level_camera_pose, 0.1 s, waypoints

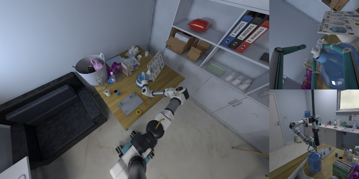R 109 866 799, -5 4 100, 0 100 -4, 66, tips 0 -39 199, 34 20 199, -34 20 199. Base. Head -43 57. Camera 1121, 0 85 53, 100 0 0
R527717450495504600500600496066t500500500i500500500m500500500 B500500500 E500500

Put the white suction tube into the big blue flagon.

R527715450495504600500600496065t500501500i499499500m501499500 B500501500
